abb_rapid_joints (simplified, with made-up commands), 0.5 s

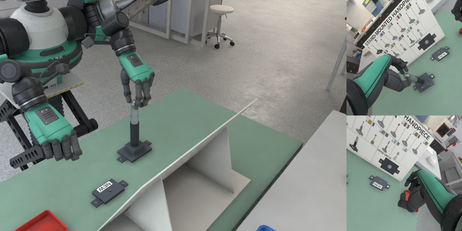R joints 122 70 -105 118 -108 64 -126, 530 -237 153, 3 6 -100, 100 0 3, 11, tips 17 28 106, 17 66 107, 7 44 74, -10 40 66, -21 40 59. L joints 132 30 -107 111 80 -70 79, 502 12 188, 0 -1 -100, -100 9 0, 23, tips 19 -27 124, 24 -65 125, 6 -65 125, -10 -42 57, -22 -41 52. Torso joints 218. Base. Camera 1065 -528 656, -51 66 -55, 76 64 6
T_ROB_R: MoveAbsJ [121.6,69.7,-104.9,117.8,-108.3,64.3,-125.7], v10, fine, tool0;
T_ROB_R: g_MoveTo 11.4;
T_ROB_R: Set_thumb [17.4,28.4,106.4];
T_ROB_R: Set_index [17.4,65.8,107.4];
T_ROB_R: Set_middle [6.6,43.8,74.1];
T_ROB_R: Set_ring [-9.6,39.8,66.1];
T_ROB_R: Set_little [-20.9,39.5,59.2];
T_ROB_L: MoveAbsJ [131.9,30.2,-107.4,110.6,80.1,-69.8,78.7], v10, fine, tool0;
T_ROB_L: g_MoveTo 23.1;
T_ROB_L: Set_thumb [18.7,-26.8,124.4];
T_ROB_L: Set_index [23.8,-65.0,125.4];
T_ROB_L: Set_middle [5.7,-64.7,125.4];
T_ROB_L: Set_ring [-10.4,-42.4,56.7];
T_ROB_L: Set_little [-22.0,-41.0,51.9];
Set_torso [218.2];
Set_base [0.0,0.0,0.0];

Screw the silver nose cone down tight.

T_ROB_R: MoveAbsJ [121.6,69.7,-104.9,117.7,-108.3,64.4,-125.7], v10, fine, tool0;
T_ROB_R: g_MoveTo 11.1;
T_ROB_R: Set_thumb [17.4,28.8,105.7];
T_ROB_R: Set_index [16.9,65.8,107.3];
T_ROB_R: Set_middle [6.5,43.9,73.6];
T_ROB_R: Set_ring [-9.6,39.7,66.1];
T_ROB_R: Set_little [-21.5,39.6,58.8];
T_ROB_L: MoveAbsJ [127.4,38.5,-102.3,108.4,91.2,-57.5,38.3], v80, fine, tool0;
T_ROB_L: g_MoveTo 31.5;
T_ROB_L: Set_thumb [15.7,-22.8,124.4];
T_ROB_L: Set_index [23.8,-69.4,124.8];
T_ROB_L: Set_middle [5.7,-70.4,125.3];
T_ROB_L: Set_ring [-10.2,-40.8,64.4];
T_ROB_L: Set_little [-22.0,-40.0,57.7];
Set_base [0.1,0.0,0.0];
